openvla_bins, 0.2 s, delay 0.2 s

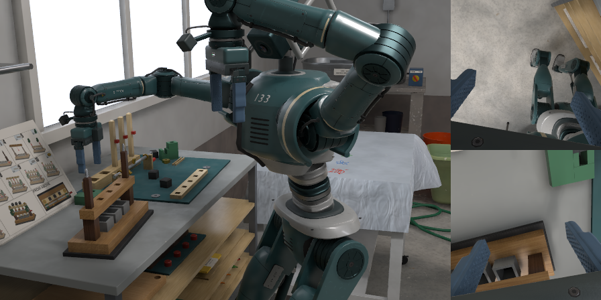R -409 44 1615, 3 97 26, 23 -26 94, 88. L 4 -76 1023, 2 96 26, -34 -24 91, 110. Base. Camera 613, -2 -97 -26

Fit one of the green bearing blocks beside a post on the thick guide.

121 140 160 129 131 129 204 128 128 128 128 128 128 255 128 128 128
